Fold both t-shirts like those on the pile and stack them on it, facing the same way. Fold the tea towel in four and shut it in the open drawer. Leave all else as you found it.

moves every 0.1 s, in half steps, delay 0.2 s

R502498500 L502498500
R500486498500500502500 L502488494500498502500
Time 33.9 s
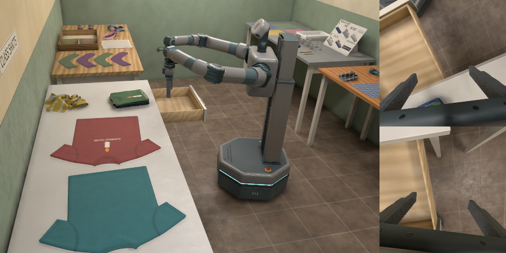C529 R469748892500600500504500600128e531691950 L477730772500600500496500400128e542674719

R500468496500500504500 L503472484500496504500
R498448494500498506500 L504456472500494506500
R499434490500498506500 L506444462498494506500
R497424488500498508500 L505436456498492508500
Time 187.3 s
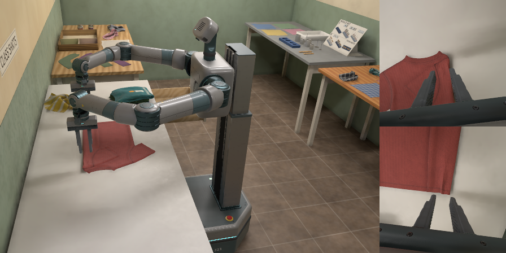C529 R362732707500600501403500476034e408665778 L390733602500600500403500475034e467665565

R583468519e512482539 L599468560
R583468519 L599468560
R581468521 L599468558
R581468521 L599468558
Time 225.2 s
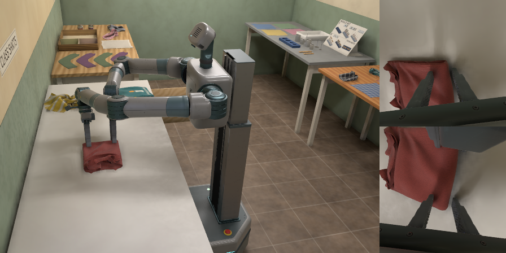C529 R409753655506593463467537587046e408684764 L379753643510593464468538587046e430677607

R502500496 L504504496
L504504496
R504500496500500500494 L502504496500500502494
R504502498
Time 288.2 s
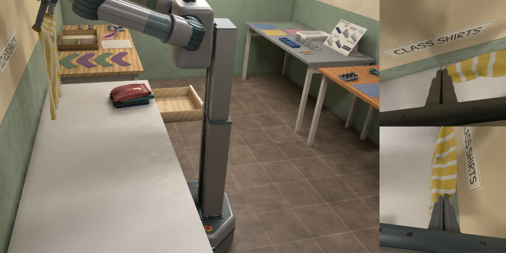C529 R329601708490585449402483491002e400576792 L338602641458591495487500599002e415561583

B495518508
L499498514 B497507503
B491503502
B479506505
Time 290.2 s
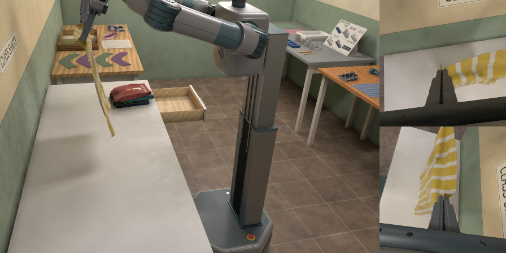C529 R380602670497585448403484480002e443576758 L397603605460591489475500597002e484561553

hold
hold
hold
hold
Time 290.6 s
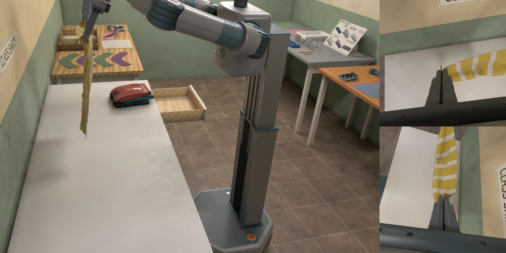C529 R382600670496585448404483480002e443576759 L399601605459591489475500597002e484561552

hold
hold
R506496498
L504498498
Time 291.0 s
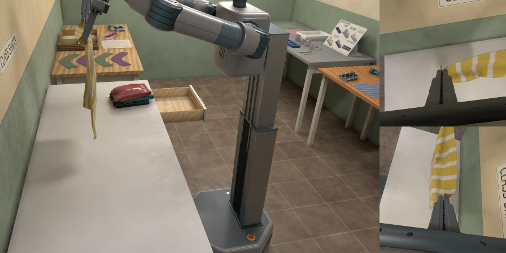C529 R381601670496585448403484480002e443576758 L398602605459591489475500597002e484561553

hold
R502500498
hold
hold
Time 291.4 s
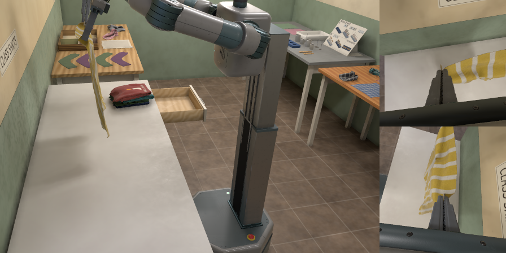C529 R382601670496585448403483480002e443576758 L399601605459591489475500597002e484561553

hold
hold
hold
hold
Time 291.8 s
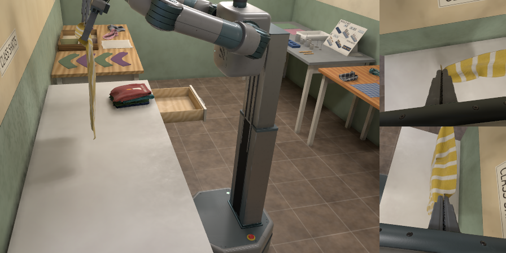C529 R382601670496585448403483480002e443576759 L399602605459591489475500597002e484561553

hold
hold
hold
hold
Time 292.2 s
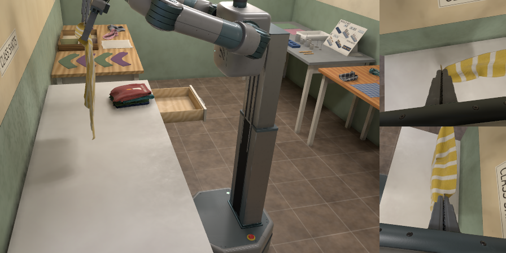C529 R382601670496585448403483480002e443576759 L399602605459591489475500597002e484561553

hold
hold
hold
hold
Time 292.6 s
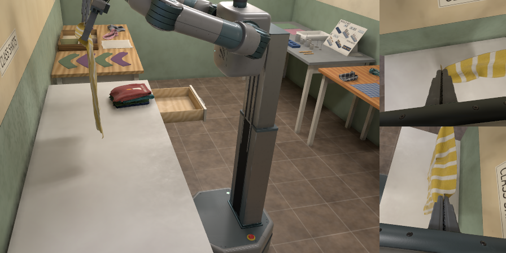C529 R382601670496585448403483480002e443576759 L399602605459591489475500597002e484561553

hold
hold
hold
hold
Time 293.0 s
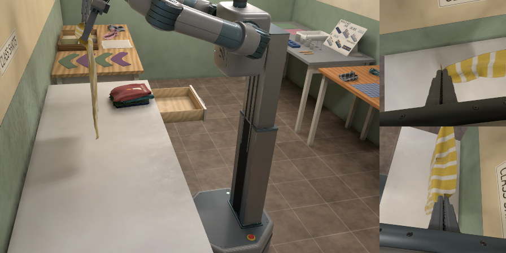C529 R382601670496585448403483480002e443576759 L399602605459591489475500597002e484561553

hold
hold
hold
hold
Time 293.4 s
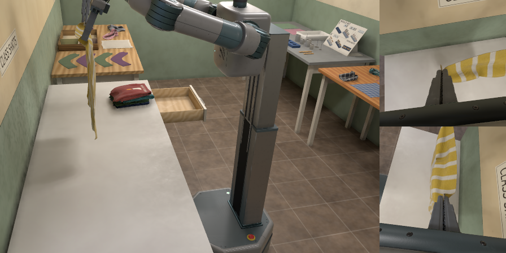C529 R382601670496585448403483480002e443576759 L399602605459591489475500597002e484561553

hold
hold
hold
hold
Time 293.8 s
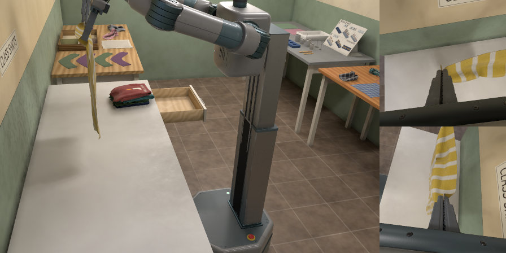C529 R382601670496585448403483480002e443576759 L399602605459591489475500597002e484561553

hold
hold
hold
hold
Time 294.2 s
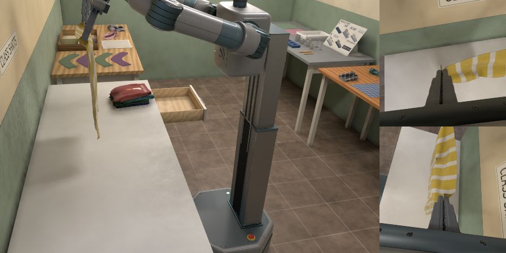C529 R382601670496585448403483480002e443576759 L399602605459591489475500597002e484561553

hold
hold
hold
hold
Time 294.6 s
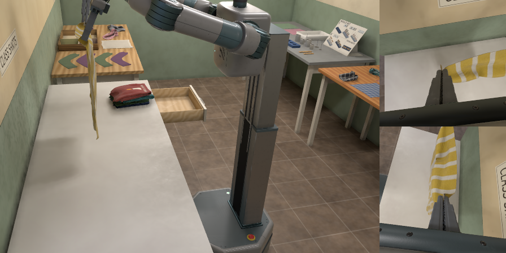C529 R382601670496585448403483480002e443576759 L399602605459591489475500597002e484561553

hold
hold
R520498501502500500500 L520500499500500498500
R536498502504500498500 L536500502500500496500
R554498505 L552500503502500494500
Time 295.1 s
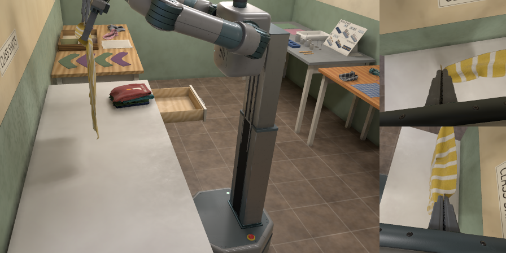C529 R382601670496585448403483480002e443576759 L399602605459591489475500597002e484561553

R564498506506498498500 L562498504502500492500
R570500508506498498500 L570500504503500490500
R576502506508498496500 L576500504503500490500
R582502509508498496500e514492527 L582502505503500488500
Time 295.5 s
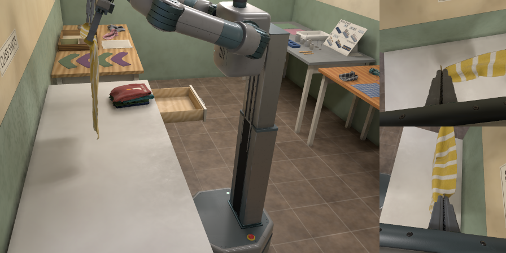C529 R388601671496586449403484480002e445576763 L405602606462592490475500597002e486561550

R588502509508498496500 L588502507503500488500
R593502511508498496500 L594502507503500486500e519494477
R597502512510498497500 L598502508505500486500e521492477
R601502512510498495500 L602500508505498484500
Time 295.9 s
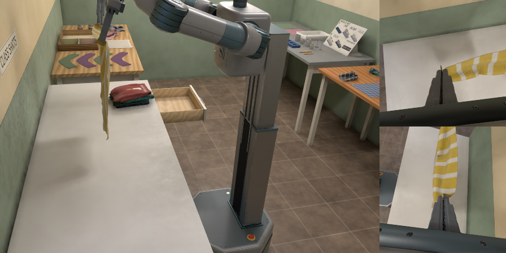C529 R399602672498588453403486479002e448575768 L416602607466594491476500597002e489560546

R603502512510498495500 L606502508505498484500
R605502512510498495500 L606502508503500484500
R605502512510498495500e517484521 L606502508503500484500
R605502512510498497500 L606502508503500484500
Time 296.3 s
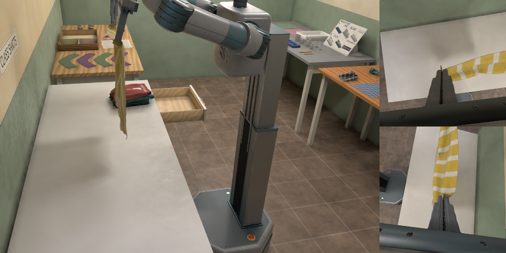C529 R417602675500591458403489478002e451574774 L434603608474596493475500597002e493559542

R605502512510498497500 L608502508505500484500
R605502514510500495500 L606500508505500486500e521494479
R601502512510498495500 L604500508505500486500e521492481
R597502512510498495500 L598500508503500486500e519492485
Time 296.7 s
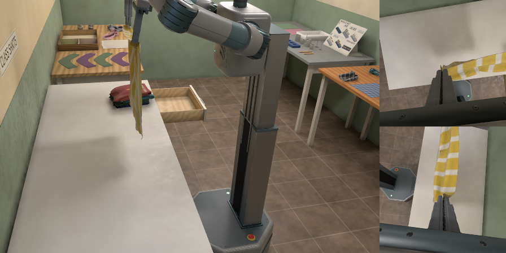C529 R434603677501593463403492476002e455571778 L451604610482598495475500597002e496558538

R593502511510498497500 L594502507503500484500e515496487
R590500511508500496500 L588502507503500486500e515496489
R584500511508500496500 L584500507503500486500e513496489
R578502510506498496500 L578500507503500488500e513496489
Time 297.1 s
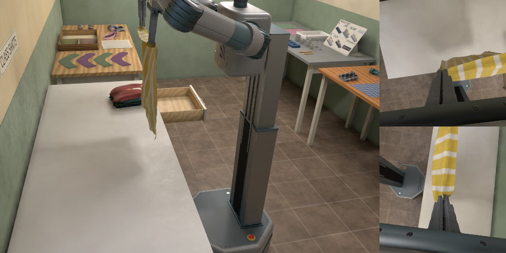C529 R450604679504595469403496476002e457568779 L467604611490599497475500597002e500556535

R570500508506498496500 L572500506503500490500
R564500508506498496500 L564500506503500490500
R554500505506500496500 L556500503502500492500
R538500504 L538500502
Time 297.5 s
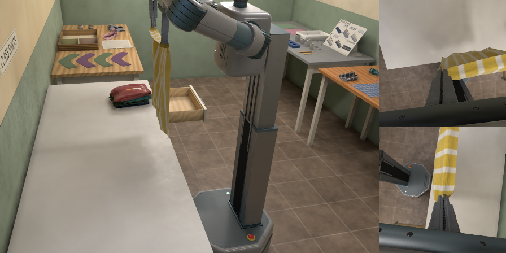C529 R463604681505596472403498475002e458565780 L480604613496600499475500597002e502555533

hold
hold
L504498500500500498500
hold
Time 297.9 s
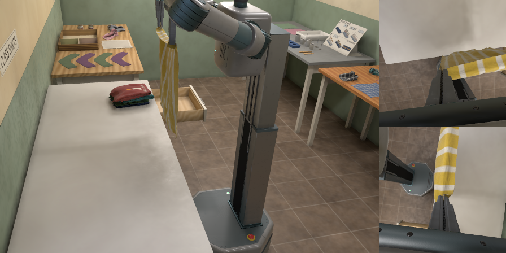C529 R469604682506597475403500475002e458563779 L487604613499600500475500597002e504554532

hold
hold
R504502498 L504504500
R504514498e500514500 L504516500e500516500
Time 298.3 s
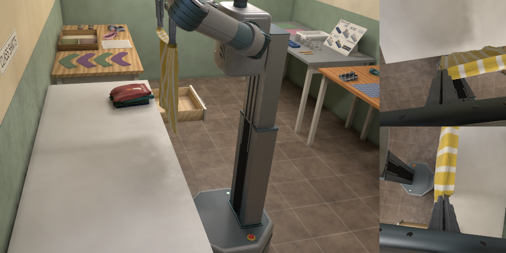C529 R469605682506597475403500475002e458563779 L487604613500600500475500597002e504554532

R502530500e500532500 L502532500e500532500
R502548500e500548500 L502548498e500550498
R502560500e498560500 L502560498e498560498
R502564500e496562500 L502562498e496564498
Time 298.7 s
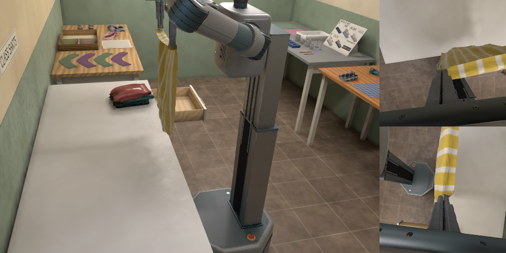C529 R470607682506597475403500475002e458565779 L487607613500600500476500597002e504556532

R504558500e496560500 L504558498e496560500
R504550500e498554498 L504550500e498554500
R504548500e498552498 L504548500e498554500
R504548500e498552498 L504548500e498554500
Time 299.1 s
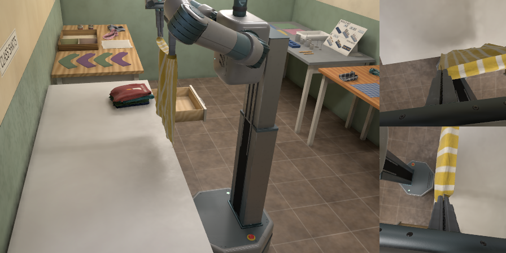C529 R469617682506597475403500475002e458575780 L487617613500600500476500597002e503566532

R502548498e498552498 L504548500e498554500
R502550498e498554498 L502550498e498554500
R502548498e498554498 L502550498e500554500
R504550500e498556498 L502552498e498556500
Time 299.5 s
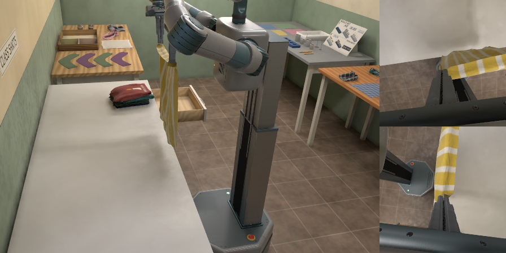C529 R470626682506597475403500475002e458583780 L487625613500600500475500597002e503574532

R504546500e498554498 L504546500e500554500
R504536500e500548496 L504536500e502548502
R502522500 L504520500
hold
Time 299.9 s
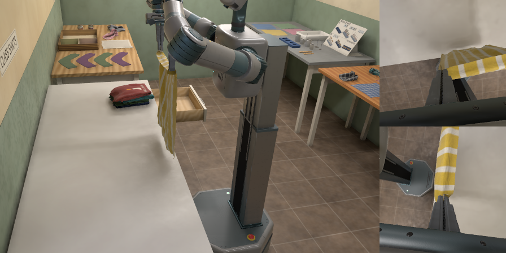C529 R470634682506597475403500475002e458592780 L487634613500600500475500597002e503583532

hold
hold
R500528500 L498530498
R496554502 L494556496
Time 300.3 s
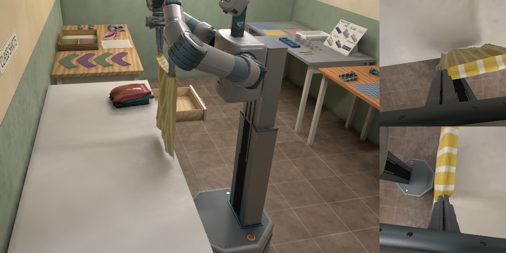C529 R469637682506597475403500475002e459596779 L487637613500600500475500597002e504586532

R488570501 L488574493500498500500
R480568499 L480570491
R468558494 L471560488
R459548490498500500500 L459548486
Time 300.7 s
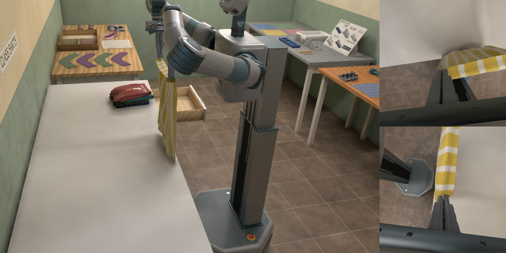C529 R469644682506597475403500475002e458600780 L486644613500600500475500597002e502591531

R441540485496500500500 L441538483e488536495
R427534482494500500500 L427534480
R417532479494500500500e486532493 L417532477
R415532479494500500500e485530487 L415532477
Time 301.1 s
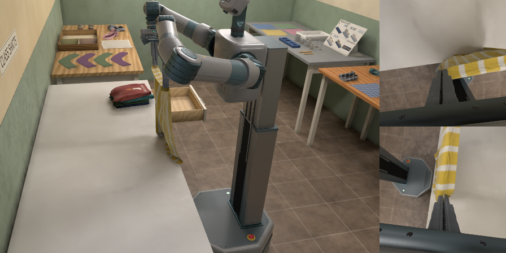C529 R462653680507596474403500475002e456606780 L479653611500600500475500597002e500598530

R417532477494500500500e485528487 L419534477
R423536480494500502500 L423534478
R425536480496500502500 L425536478
R427538482496500502500 L427538480
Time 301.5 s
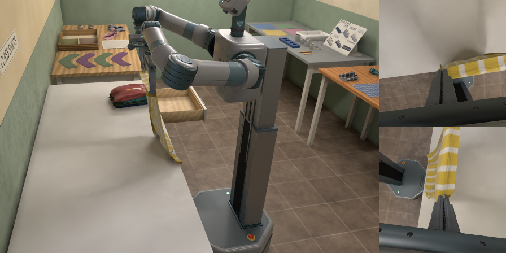C529 R447658677509595470403501475002e453612779 L465659607501600500475500597002e498604530

R427538482496500500500 L427538480
R427540482496500500500 L427540480
R427540482 L427538480e481526513
R429540480496500502500 L429540480e479524517
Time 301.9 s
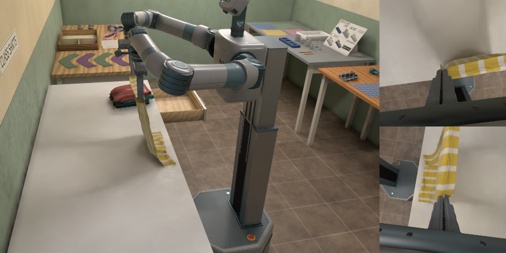C529 R435665673509594468403500475002e450617776 L452665604501600500475500597002e495610531

R431542480 L431540480e479522519
R431542482496502502500 L433542480
R433542482496502500500 L435544480
R437542482e482526467 L435544482
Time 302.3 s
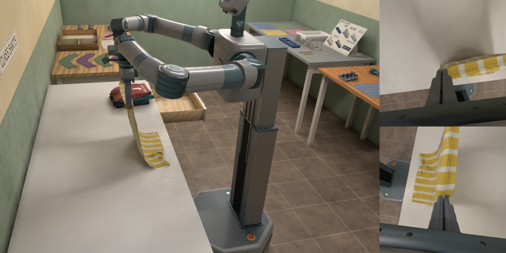C529 R422672670509594466403500474002e447621771 L440672601501600500475500597002e491614534

R439544484496500500500e482522465 L437546482
R441546485 L441546483
R443548485496500500500 L443548483
R443548485 L443548485
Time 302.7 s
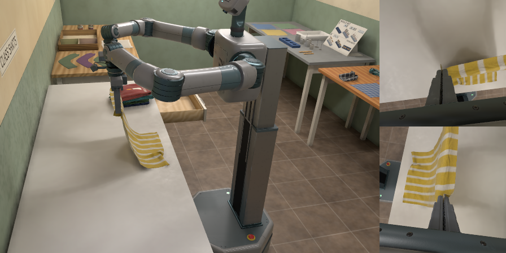C529 R411679667510593464403500475002e445626766 L428680598501600500475500597002e488618537

R445550485 L445550485
R445552487498500502500 L447550485
R449552487496500502500 L449552485
R449552487 L449552485
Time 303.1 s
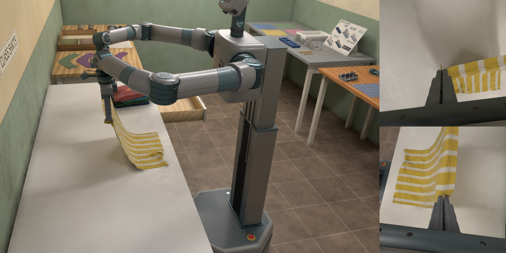C529 R401688665511592462403501475002e442631761 L418688595501600500475500597002e484624541

R453554487496502500500 L453554487e476526535
R455552487 L455552485
R471538490 L469538490
hold
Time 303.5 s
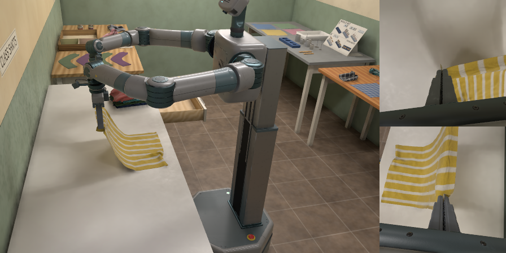C529 R392697663511591460403500475002e440636755 L410697593501600500475500597002e481629546

R498504498
hold
hold
hold
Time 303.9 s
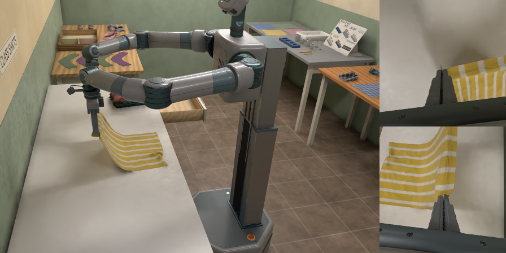C529 R388702661511591459403500475002e439639752 L405702592500600500475500597002e479631548

hold
R502498500
L502498500
L502498500
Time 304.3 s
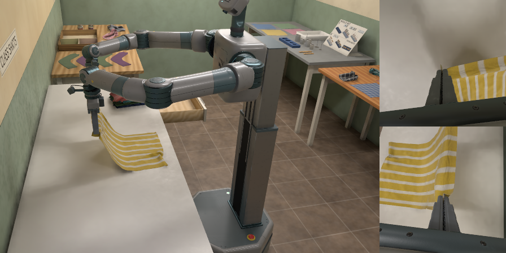C529 R388702661510591459403500475002e439639752 L405702592500600500475500597002e479631548

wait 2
R516498507 L518500505498502504500
R531500512498498502500 L535500512498502506500
R543502517e512504535 L549502515497502510500
R549504519498500504500e516500543 L553504517497500510500
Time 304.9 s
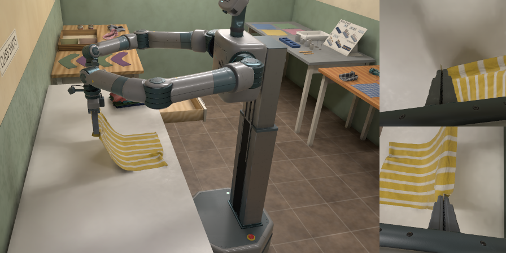C529 R388702662510591459403500475002e439639752 L406702592499600500475500597002e479631548

R553508519 L553508517497500512500
R553510519500502504500 L553512517497500512500
R555514519500500504500 L553514517497500512500
R555514519498500506500 L555516517497500512500
